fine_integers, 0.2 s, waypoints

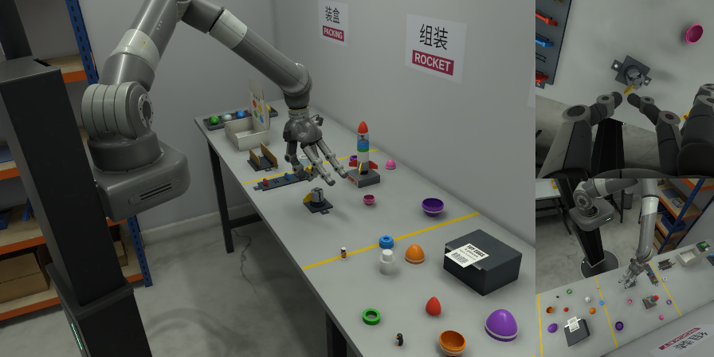R 571 18 109, -3 -10 -99, 13 -99 9, 8, tips 0 -16 175, 30 121 160, 0 15 178, -30 121 160. Camera -237 -929 742, 51 73 -46, 78 -61 -10
57108,1750,10921,30408,1941,-560,783,0,-1643,17531,3034,12090,16040,0,1470,17805,-3034,12089,16042

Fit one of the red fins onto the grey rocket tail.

57870,2860,10932,29902,6524,-725,872,0,-1645,17546,3034,12618,15617,0,1545,17803,-3034,12616,15619
